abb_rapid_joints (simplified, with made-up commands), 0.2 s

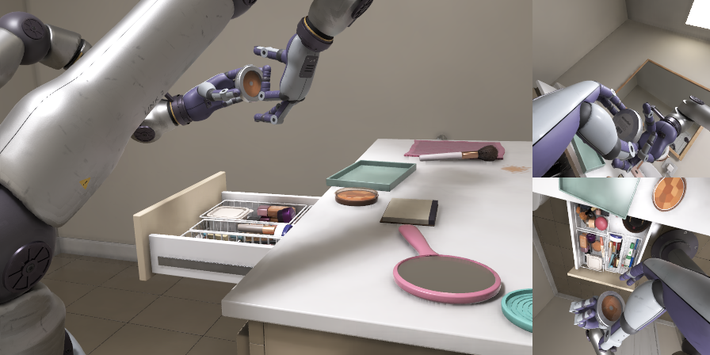R joints -12 46 45 26 83 107, 616 -31 376, 7 99 -12, -9 -12 -99, 106, tips 17 -12 136, 28 114 137, 5 115 138, -11 30 88. L joints 3 49 79 106 68 -65, 621 12 375, -7 -99 9, -94 4 -35, 64, tips 16 -10 137, 26 -91 138, 5 -91 138, -11 -28 71. Camera -147 -676 427, 74 63 -23, 64 -77 -4
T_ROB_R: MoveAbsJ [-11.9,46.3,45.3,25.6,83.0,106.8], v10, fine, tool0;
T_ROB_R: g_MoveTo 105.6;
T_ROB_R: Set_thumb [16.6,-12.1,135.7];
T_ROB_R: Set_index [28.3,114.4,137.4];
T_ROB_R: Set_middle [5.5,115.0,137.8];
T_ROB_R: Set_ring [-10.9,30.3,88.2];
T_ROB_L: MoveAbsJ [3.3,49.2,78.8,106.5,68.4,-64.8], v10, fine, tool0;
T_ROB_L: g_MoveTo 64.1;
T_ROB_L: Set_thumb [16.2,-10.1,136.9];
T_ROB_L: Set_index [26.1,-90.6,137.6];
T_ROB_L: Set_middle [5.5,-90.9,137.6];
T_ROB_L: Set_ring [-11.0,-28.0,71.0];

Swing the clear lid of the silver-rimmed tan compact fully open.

T_ROB_R: MoveAbsJ [-12.5,46.1,46.1,25.3,81.7,106.5], v30, fine, tool0;
T_ROB_R: g_MoveTo 96.4;
T_ROB_R: Set_thumb [16.6,-3.5,136.8];
T_ROB_R: Set_index [27.3,106.3,138.5];
T_ROB_R: Set_middle [5.5,111.1,137.8];
T_ROB_R: Set_ring [-10.9,30.5,87.7];
T_ROB_L: g_MoveTo 49.2;
T_ROB_L: Set_thumb [18.2,-26.1,135.9];
T_ROB_L: Set_index [25.1,-82.4,137.0];
T_ROB_L: Set_middle [5.5,-81.6,135.9];
T_ROB_L: Set_ring [-11.0,-28.0,70.0];
